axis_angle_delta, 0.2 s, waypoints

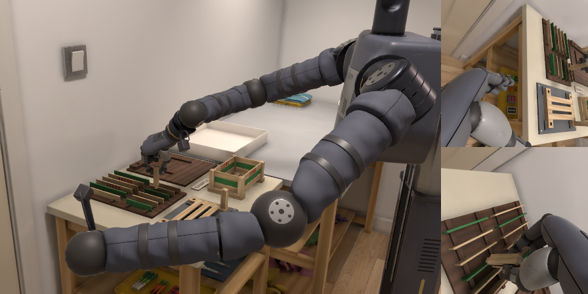R 612 -96 101, 5 -34 -94, 99 14 0, 4, tips 15 33 124, 16 58 125, 6 45 63, -10 43 56, -22 42 51. L 567 279 112, -50 -83 -26, -81 33 49, 96, tips 15 12 123, 21 -106 124, 4 -106 125, -13 -107 122, -28 -104 102. Camera 314 1068 609, 9 -94 -34, -99 -11 4

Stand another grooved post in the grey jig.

right position: -1.6 4.9 0.0; rotation: -0.01 -0.01 -1.00 11.5; gripper: 0.0; thumb: 0.1 1.0 -0.3; index: 0.1 -0.8 -0.3; middle: 0.0 0.0 0.0; ring: 0.0 -0.1 0.0; little: 0.1 -0.1 0.1
left position: 0.1 0.1 0.0
